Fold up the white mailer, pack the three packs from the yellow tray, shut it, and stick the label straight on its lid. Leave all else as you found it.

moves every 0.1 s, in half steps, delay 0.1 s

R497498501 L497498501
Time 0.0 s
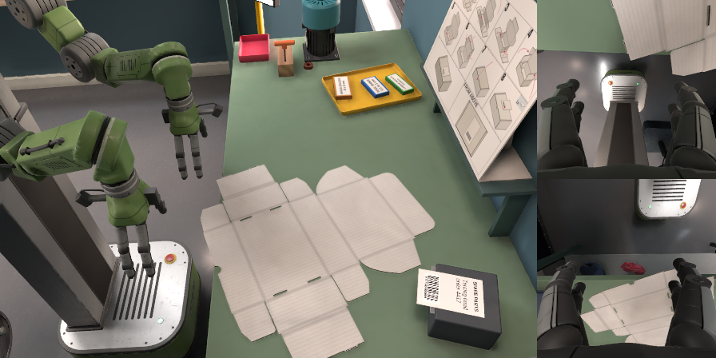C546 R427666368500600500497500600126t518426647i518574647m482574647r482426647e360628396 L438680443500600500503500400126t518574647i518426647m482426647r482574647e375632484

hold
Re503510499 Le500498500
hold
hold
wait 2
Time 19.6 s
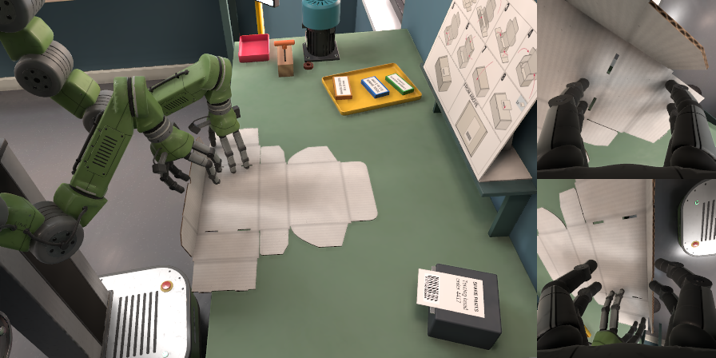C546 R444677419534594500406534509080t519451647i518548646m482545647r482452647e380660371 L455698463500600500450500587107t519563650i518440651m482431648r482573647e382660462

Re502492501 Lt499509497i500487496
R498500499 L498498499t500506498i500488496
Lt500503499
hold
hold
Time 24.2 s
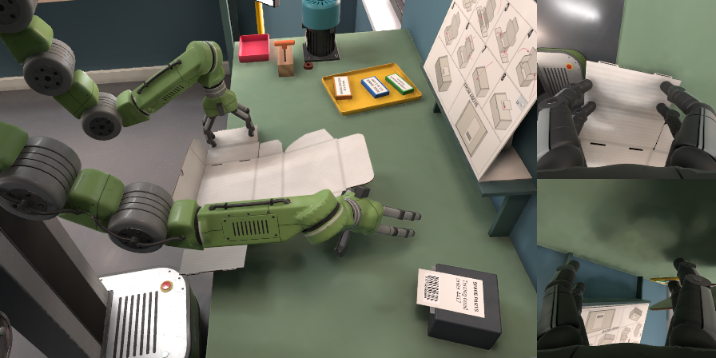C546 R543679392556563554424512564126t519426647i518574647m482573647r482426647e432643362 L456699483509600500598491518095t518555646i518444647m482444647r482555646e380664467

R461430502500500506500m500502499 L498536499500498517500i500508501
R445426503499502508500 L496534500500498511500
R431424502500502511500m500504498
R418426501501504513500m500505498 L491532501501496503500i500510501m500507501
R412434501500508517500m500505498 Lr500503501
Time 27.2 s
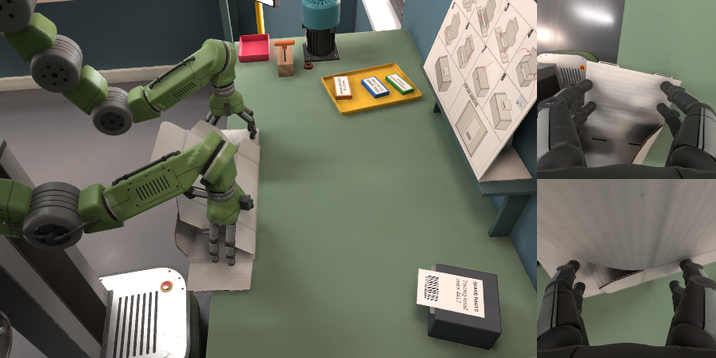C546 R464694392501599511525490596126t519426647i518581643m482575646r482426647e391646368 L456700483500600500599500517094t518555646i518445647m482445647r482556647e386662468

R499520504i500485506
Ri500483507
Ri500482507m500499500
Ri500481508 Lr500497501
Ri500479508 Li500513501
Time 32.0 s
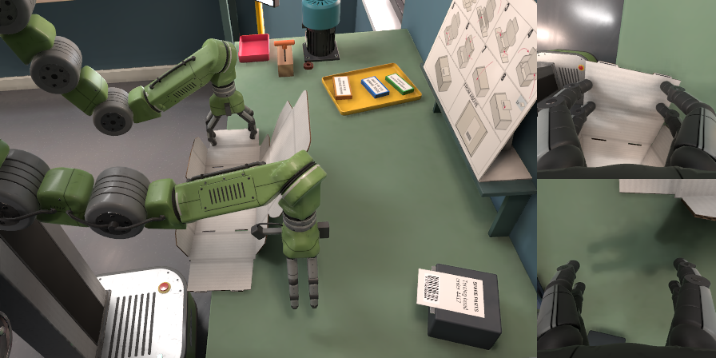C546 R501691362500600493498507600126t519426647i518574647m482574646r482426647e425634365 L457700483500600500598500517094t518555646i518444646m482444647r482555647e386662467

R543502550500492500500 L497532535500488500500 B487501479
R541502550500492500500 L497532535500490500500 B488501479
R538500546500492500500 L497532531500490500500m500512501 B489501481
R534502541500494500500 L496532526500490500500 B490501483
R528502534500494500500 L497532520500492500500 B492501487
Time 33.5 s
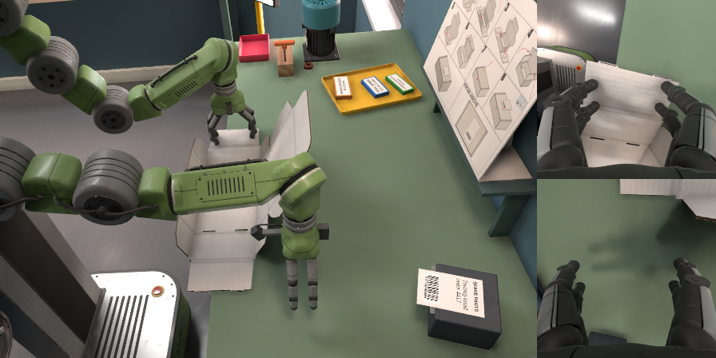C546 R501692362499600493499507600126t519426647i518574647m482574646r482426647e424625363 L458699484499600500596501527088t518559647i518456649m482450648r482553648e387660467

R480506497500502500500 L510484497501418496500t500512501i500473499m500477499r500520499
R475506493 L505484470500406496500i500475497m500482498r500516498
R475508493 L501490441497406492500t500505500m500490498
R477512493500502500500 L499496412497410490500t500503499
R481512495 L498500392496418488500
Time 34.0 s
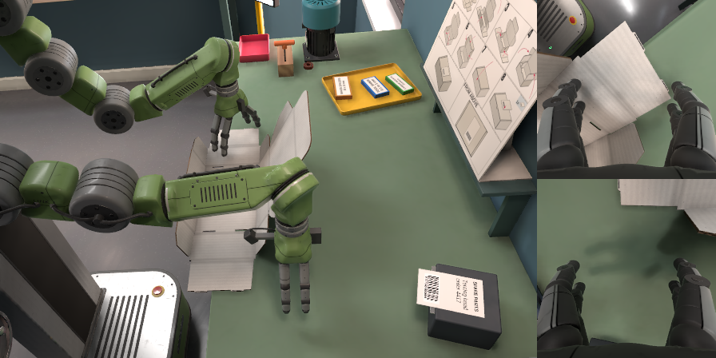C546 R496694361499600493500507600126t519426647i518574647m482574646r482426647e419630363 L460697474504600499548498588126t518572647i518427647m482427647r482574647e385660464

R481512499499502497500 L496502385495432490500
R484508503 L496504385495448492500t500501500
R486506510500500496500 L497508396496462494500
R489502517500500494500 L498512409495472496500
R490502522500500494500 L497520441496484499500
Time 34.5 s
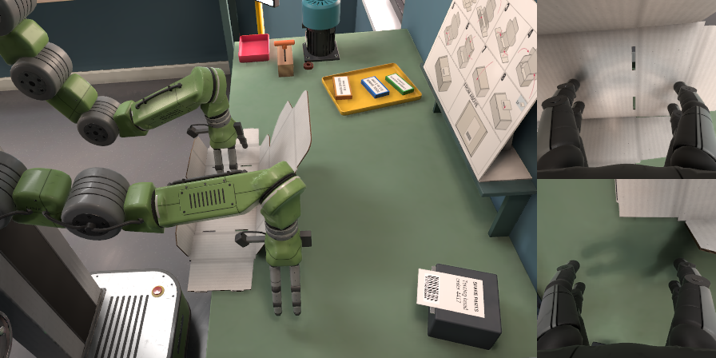C546 R493696363503600493501507600126t519426647i518574647m482574646r482426647e414635364 L460699446511599500504499600126t518574647i518426647m482426647r482574647e380661456

R490500520500500489500 L498526471498494499500
R475502516500500483500 L497524490498498499500
R456502513499500474500 L497528497
R443500510499500468500 L496528499t500497501
R433500507498500465500
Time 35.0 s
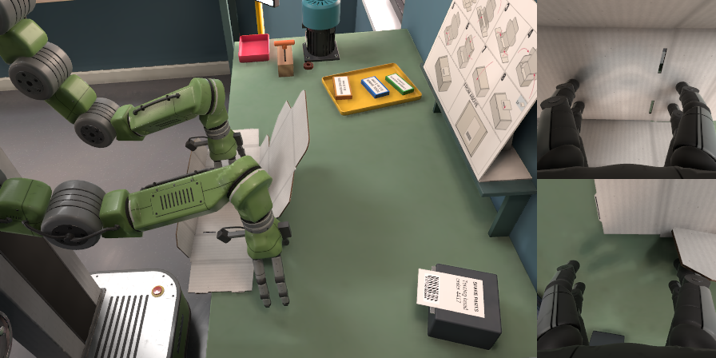C546 R485695367522597493503507600126t519426647i518574647m482574646r482426647e396646364 L461700442512599499501501600126t519577645i518426646m482426647r482574647e381661455

R431500512499500468500 L496528500t500495502
R433500519500500472500
R439500530500498483500 Lt500493503
R446502541499498491500i500500499
R459500551 Lt500492503
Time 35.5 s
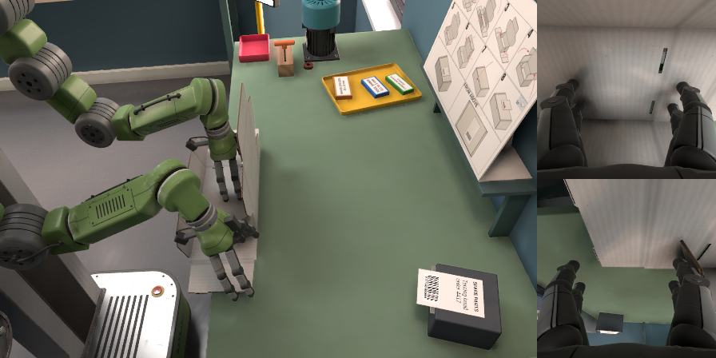C546 R468695373542591492504507600126t519426647i518573647m482574646r482426647e369655363 L461700442512599499501501600126t519577645i518425646m482426647r482574647e381661455

R469500554 Li500501501
R480500552i500502499 Lt499491504
R490500543m500504499 Lt499491504i500502501
R496498516500500504500 Lt499490504
R499498487500500511500m500505499
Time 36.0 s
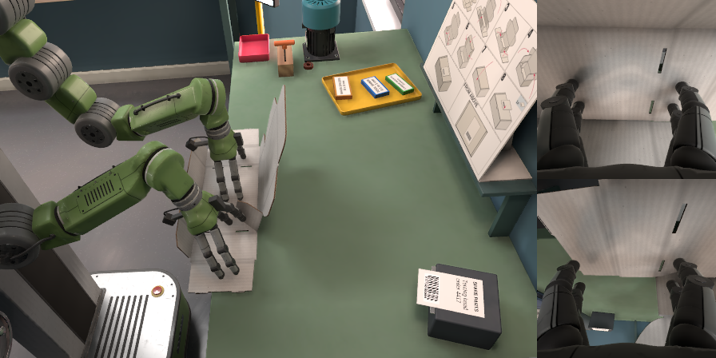C546 R463694384541591492504507600126t519426647i518574646m482572647r482426647e366655365 L461700442512599500501500600126t518577646i518425646m482426647r482574647e381661455

R498500450500500522500m500504499 Lt500489504
R491502422501500530500 Li500503502
R478502406501500537500 Lt500489504
R463502405500498539500m500499500 Lt500488504i500504502
R441502418500492540500
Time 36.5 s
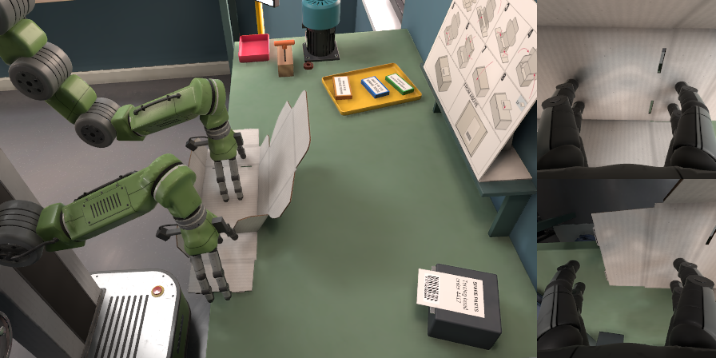C546 R457694365516598493502507600126t519426647i518574646m482576646r482426647e372651362 L461700442511599500501500600126t519576646i518425646m482426647r482574647e381661455

R421504438500482540500m500498501
R409504463500472539500m500499500 Lt499487504i500505502
R406504483500464539500
R419504499501468532500e472466500 Lt499486504e485510501
R436506510501478526500e476460502 Li500506502e487510499
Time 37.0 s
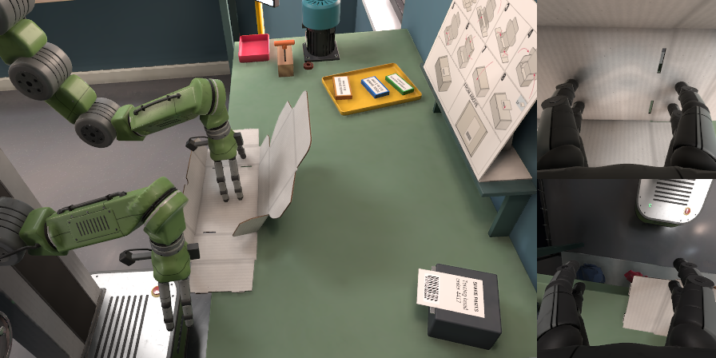C546 R433695356486599494476503597126t519426647i518574646m482574647r482426647e367645361 L461700442512599500501500600126t518576646i518424646m482426647r482574647e382661455

R457506524501486515500e480470503
R476504536502492507500e483482504 Lt500485504e484506503
R493502547501498498500 Li500507502
R504502551500502494500 Lt500485505
R520500542501506487500 Lt500484505i500508503
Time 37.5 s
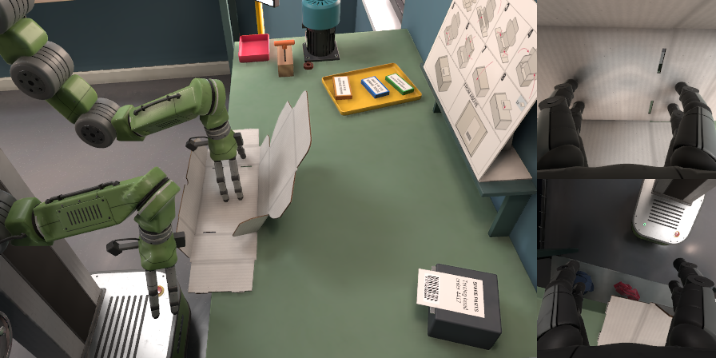C546 R427695365483598493470502595126t519426647i518574646m482574647r482426647e362640361 L461700442512599500501500600126t518576645i518424645m482426647r482574647e382661455

R535502531500510483500
R552504515497518484500 Li500509504
R564504507498526489500 Lt500483505
R567504510498530495500 Lt500483506i500510504
R565506520498530499500 Lt500482506
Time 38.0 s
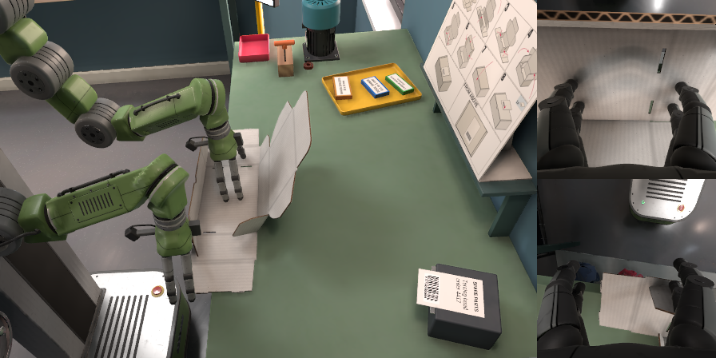C546 R440696370492599493488506599126t519426647i518574646m482573647r482426647e370642363 L461700442512599500501500600126t519576646i518424646m482426647r482574647e382661455

R559502537498524499500
R552498550498516499500m500505499 Lt499482505i500511504
R541494561498510499500m500510497 Lt499482505
R532492561m500516495 Li500512505
R521494546m500521492
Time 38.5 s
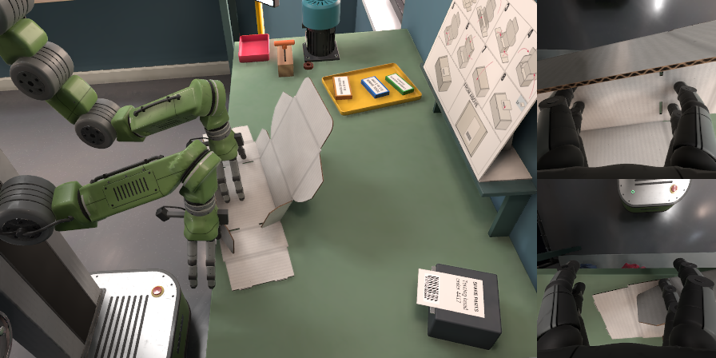C546 R451695380491599492500508600126t519426647i518574646m482559652r482426647e383638367 L461700441512599501499500600126t518574647i518424645m482426647r482574647e382661454

R512496524m500524490 Li500513505
R512498492m500531487
R513500460503500499500m500536485 Li500514505
R514496430504500495500m500534485 Lt500482505
R509492414507502492500m500526487 Li500515505
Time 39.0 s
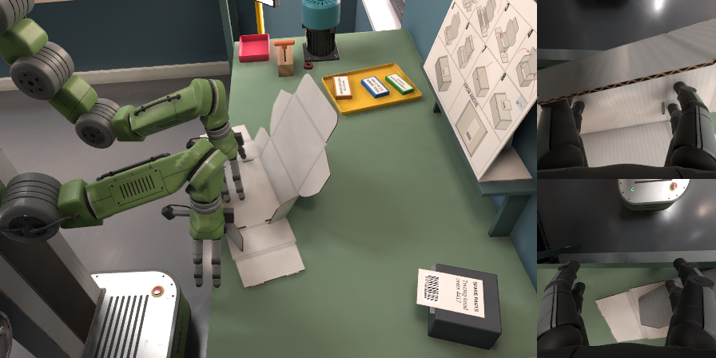C546 R453695374492599493499507600126t519426647i518574646m482581643r482426647e383639365 L461700442512599501499499600126t518574647i518424646m482426647r482574647e382661454

R506488421509502486500m500514492
R502492443509502486500m500503498e472518479 Li500516505
R500496472505502491500m500496502e483514489
Rm500491505e493506497 Li500517505
R502498501m500485508 Lt499483505i500517506
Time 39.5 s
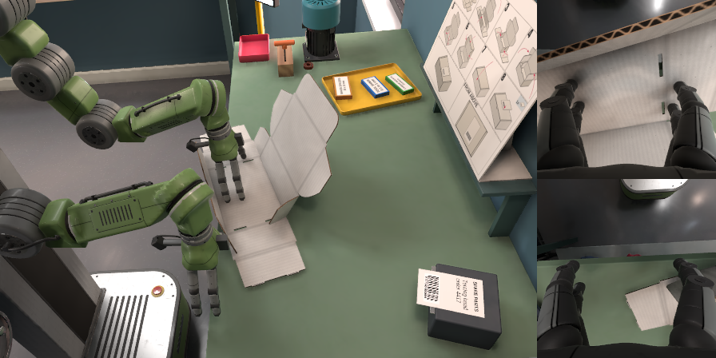C546 R454693362500600500501500600126t519426647i518574646m482589639r482426647e378641361 L461700442512599501499499600126t519574647i518424646m482426647r482574647e382662454

Rm500486508 Li500518506
hold
Rm500495503
R498502499m500497501 Li500519506
hold
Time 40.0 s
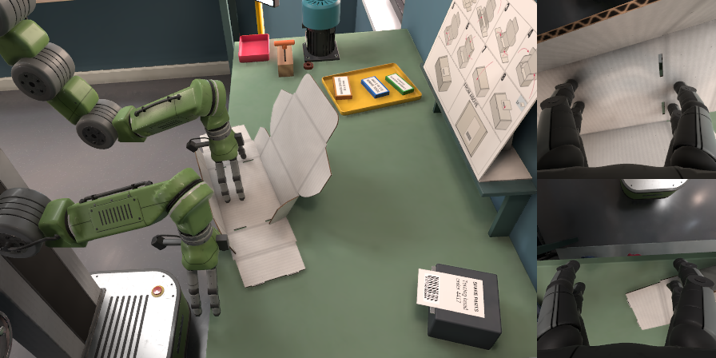C546 R454693361500600500501500600126t519426647i518574646m482575647r482426647e378641361 L461700442512599501499499600126t519574647i518424646m482426647r482574647e382662454

R498500499 Lt499483505i500520506
hold
hold
Lt499483505i500520506
R503502503499498497500 Li500521506
R506504507498494495500
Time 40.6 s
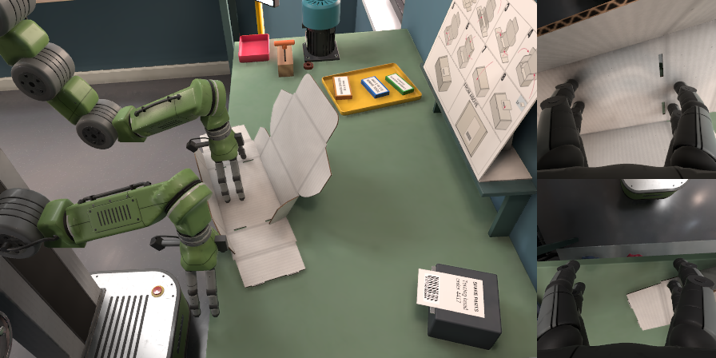C546 R454693361500600500501500600126t519426647i518574646m482574647r482426647e378642361 L461700441512599501499500600126t518575647i518424646m482426647r482574647e382662454

R509506510497490490500
R514508514497488486500 Lt499483505i500521506
R518510515496484481500 Li500522506
R523508517497482480500
R527508519498482482500m500501500
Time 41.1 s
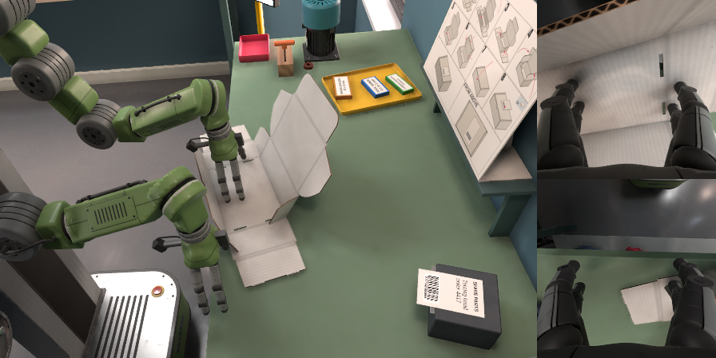C546 R457695364512599498490503599126t519426647i518574646m482573647r482426647e374646362 L461700441512599500499500600126t518575646i518425646m482426647r482574647e382662454

R532506518499482485500 Li500522506
R534504517500482489500
R534500517497484497500m500501499 Li500523506
R530498516496488500500
R524496511497492503500
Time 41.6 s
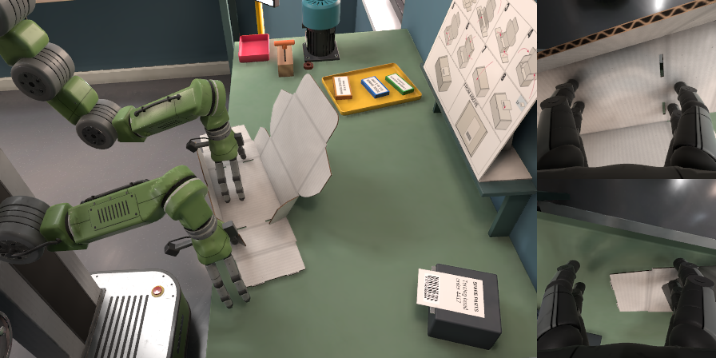C546 R466695368521598499475506597126t519426647i518574646m482573647r482426647e378647363 L461700441512599500499500600126t518575646i518425646m482426647r482574647e382662454

R515498506499496502500m500502499
hold
R501500503500500500500 Li500524507
hold
Rm500502499
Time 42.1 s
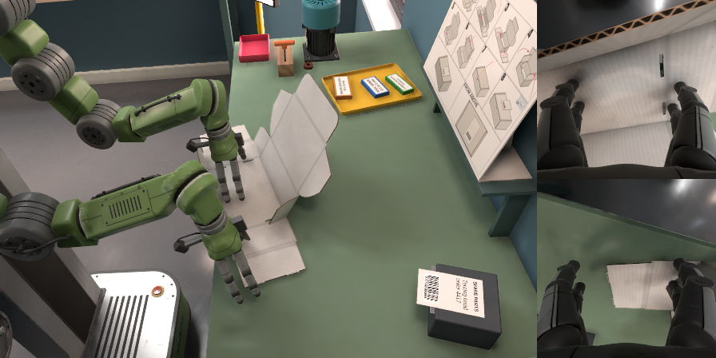C546 R468695369520598499472507596126t519426647i518574646m482573647r482426647e380646363 L461700441512599500499500600126t518575646i518425646m482426647r482574647e382662454

hold
hold
R507500509499500504500 Li500525506
R516500521496500509500
R526498538494500515500
R532498551495500519500m500502500
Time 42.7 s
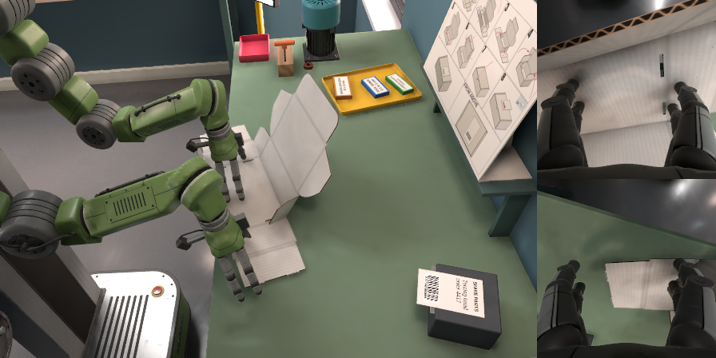C546 R470695372516599497471507596126t519426647i518574646m482574646r482426647e387644365 L461700441512599500499500600126t518575646i518425646m482426647r482574647e382662454

R529496558493500523500
R522496560493500523500
R512496554495500518500 Lt500482505
R505498543495500513500i500502500
R504500517m500499500 Li500526507
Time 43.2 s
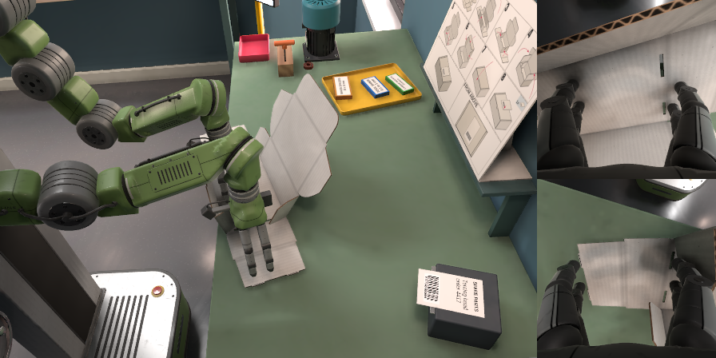C546 R475694386498600492470507595126t519426647i518571647m482575646r482426647e403634373 L461700441512599500499500600126t519575646i518425646m482426647r482574647e382662454

R510500491i500504499
R522502459502500494500m500499500 Lt499482505
R533502436501500492500 L490526503
R538504433499500491500 L492518503
R541502443497500490500i500499500 L493510506500504500500
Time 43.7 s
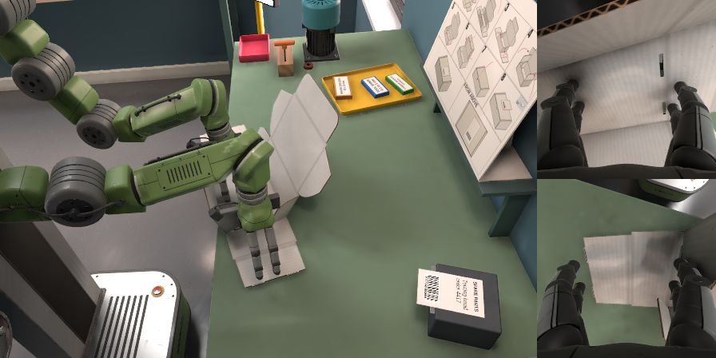C546 R480694377499600491470508595126t519426647i518575646m482574647r482426647e406634369 L461700441512599500499500600126t518575646i518426646m482426647r482574647e382662454

R536506460497500492500i500499500 L497500507501496498500i500526506
R529508475495500496500 L503494508501486498500i500523505
R517510489 L511496511501472498500t500492502i500517503
R508512497 L516500515501462498500t500499500i500509502
R501516498 L515508512501466498500t501506499i500502501
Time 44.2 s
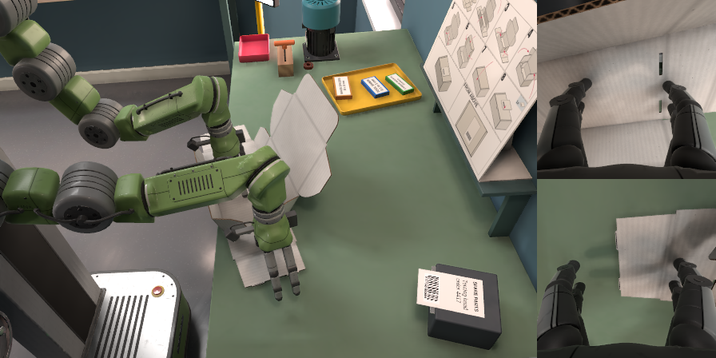C546 R488697370503599489470511595126t519426647i518574646m482574647r482426647e410634367 L463698443512599501485500599098t518559651i518444651m482426647r482574647e384661454

R498516499499502497500 L508516507501478498500t501512497i500497500
R496512500 L502524507502490501500t501512496i500493498
R490512498 L498530506t500510496i500491498
R481514495497504501500 L497530503506502502500t500507497i500488497
R469512492497508501500 L492530499508506501500i500487497
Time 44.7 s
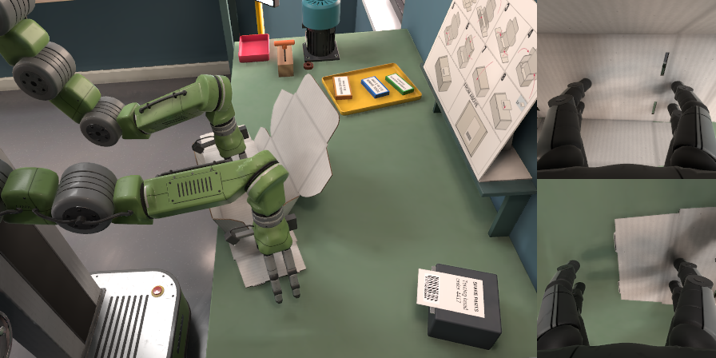C546 R487698369504599489472512595126t519426647i518575646m482574646r482426647e408635367 L464699444512599500472504596117t519573647i518441650m482426647r482574647e385660455

R459512489497512501500i500499501 L489528496508510501500t500503499i500485496
R452512486497512501500m500499501 L483526494508512501500i500485496
R447510486497512503500i500497502m500498501 L482524497506514502500t500498501i500491497
R447510488495510502500m500496502 L478520500502514501500
R448508491495510502500i500494503 L478518500500514500500t500495502
